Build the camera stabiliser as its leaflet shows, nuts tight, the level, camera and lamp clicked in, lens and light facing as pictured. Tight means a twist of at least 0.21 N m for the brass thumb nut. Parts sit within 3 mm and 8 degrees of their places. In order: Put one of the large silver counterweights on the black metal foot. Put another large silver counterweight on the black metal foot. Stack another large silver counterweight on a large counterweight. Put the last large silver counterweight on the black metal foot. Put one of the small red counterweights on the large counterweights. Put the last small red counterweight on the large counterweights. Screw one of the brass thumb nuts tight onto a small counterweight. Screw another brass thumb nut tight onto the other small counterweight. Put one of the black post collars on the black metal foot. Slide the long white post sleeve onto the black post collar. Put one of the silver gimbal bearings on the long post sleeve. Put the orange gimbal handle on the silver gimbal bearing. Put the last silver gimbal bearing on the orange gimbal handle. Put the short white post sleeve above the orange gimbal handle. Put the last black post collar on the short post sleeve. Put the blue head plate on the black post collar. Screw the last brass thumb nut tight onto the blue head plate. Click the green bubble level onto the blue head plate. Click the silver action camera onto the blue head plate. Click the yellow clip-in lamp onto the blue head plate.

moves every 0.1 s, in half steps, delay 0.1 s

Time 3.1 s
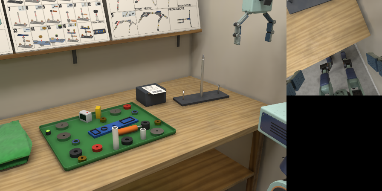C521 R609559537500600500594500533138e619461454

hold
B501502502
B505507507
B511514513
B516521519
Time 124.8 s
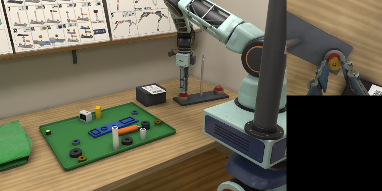C521 R548624586500600500457500410028e532514509

hold
hold
R500496500
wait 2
R500496500502540501500
R500496500502570501500e483514493
R500498500500554500500
hold
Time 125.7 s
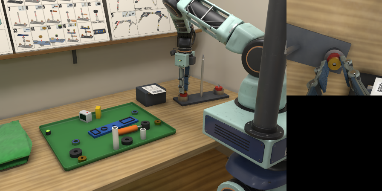C521 R548623586500600500432500427030e530516508

hold
hold
R500498500500500500513
hold
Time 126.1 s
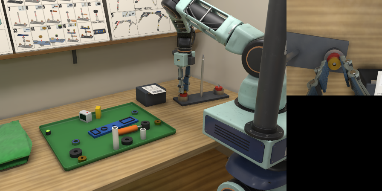C521 R548623586500600500429500429029e530517508

hold
hold
R501502498500476500500
R501502498500432500500
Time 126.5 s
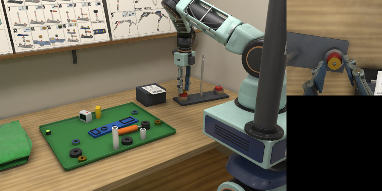C521 R548623586500600500431500428042e530516508

R500488500500424500500
R501468498500458500500
R493452488500482500500
R483446472500484500500e490460464
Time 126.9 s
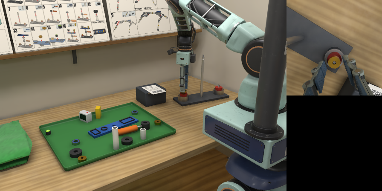C521 R548619586500600500465500406042e533510507

R474450455500478500500e483454451
R463460441500470500500
R453474434498464499500
R445484430499462498500
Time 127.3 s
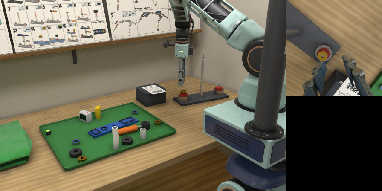C521 R541609575499600501484501401042e529499495

R441494431499464498500
R439498432498464499500
R437502436498464499500
R434504435500464500500
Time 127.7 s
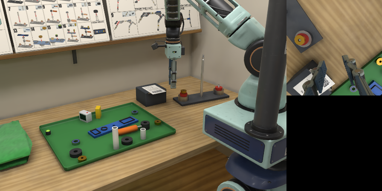C521 R528608560500600500513500401042e527492483

R429508436500464500500e485488452
R429510438498464499500e483494458
R427512437498462499500e486496461
R426510439499462502500e488496463
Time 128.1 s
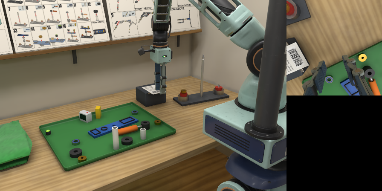C521 R513610546500600500540500408042e523490473

R424510438499464502500e487500465
R424512438498464499500
R422514438498462499500
R424512440500464500500
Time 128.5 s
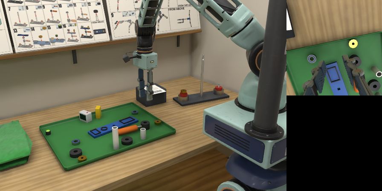C521 R496612533500600500564500423042e520491465

R426512441500464500500
R424512438499462502500
R428512439499462502500
R431510438499464502500
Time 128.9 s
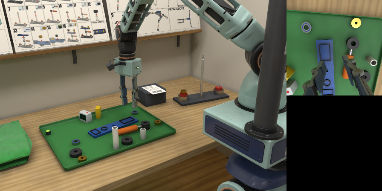C521 R479615520500600500583500444042e517493460

R432510434500464500500
R434510435500464500500
R435512435500462500500e483518472
R442512435499462502500e483518472
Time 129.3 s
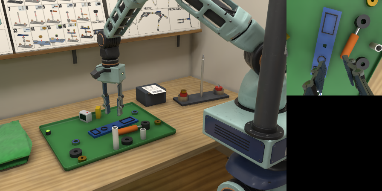C521 R465617506501600500595499469042e513496454

R446510434499464502500
R451510434500464500500
R454512430500462500500
R460514430499464502500
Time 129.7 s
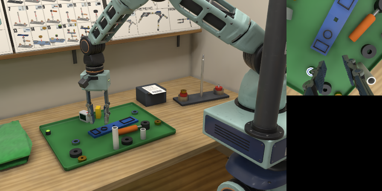C521 R453619492501600500600499497042e510500448

R467514428499464502500
R471514427500464500500
R478514425500462500500
R485518423498462499500
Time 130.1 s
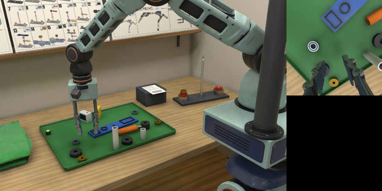C521 R446622476500600501597499525042e509502442

R492520429499466502500
R496522434499470502500
R500522450500476500500
R503522470500486500500
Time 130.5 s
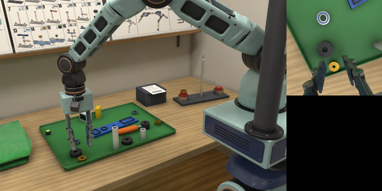C521 R444627461500600500588500548042e509503437

R501518484498492499500
hold
hold
hold
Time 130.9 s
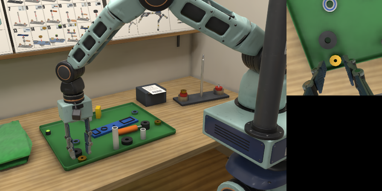C521 R444630458500600500585500553042e508504437

hold
R502504501500496500500
R504510501500492500500
R503516503500492500500
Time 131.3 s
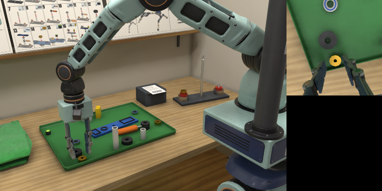C521 R444631458500600500583500555042e508504437

R501520502500494500500
R500522500500496500500
R500520500
R500510500
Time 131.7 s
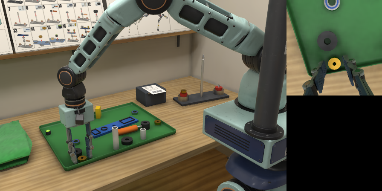C521 R445635458500600500582500558042e506506438

hold
R500500500500500500482
hold
hold
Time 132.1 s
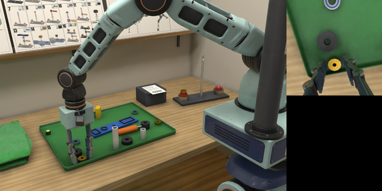C521 R444635458500600500582500558034e506507438

hold
hold
hold
R500500500500500500495
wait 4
R501480502500498500490
R502458509500496500500
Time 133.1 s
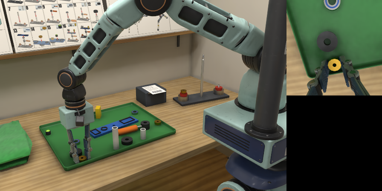C521 R445634459500600500581500558028e507506438

R504442530500490500500
R509442555500484500500e520466525
R521448577500478500500
R536460590500474500500
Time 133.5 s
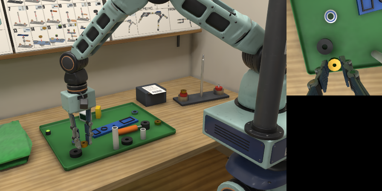C521 R447622469500600500574500567028e512498444

R550470592500472500500
R562476587500474500500
R572480583501476498500
R575484578501476498500
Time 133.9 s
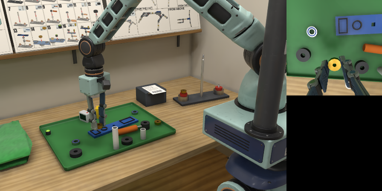C521 R461616489500600500559500581028e519490456

R580488575501478498500
R586488571501480498500
R589490567500480500500
R589490566500480500500e542474533
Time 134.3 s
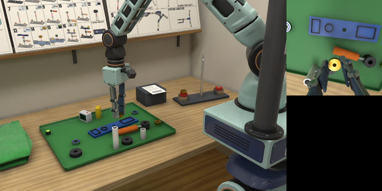C521 R479614504499600500545500589028e529483466

R592490564501480498500
R593490560501480498500
R593492560501482498500
R595492559501482498500
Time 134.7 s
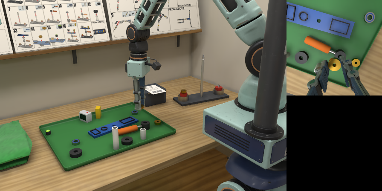C521 R499612518500600500531500595028e539478473

R593492558501482498500
R594490557500482500500
R596490557500482500500
R594490557502482499500
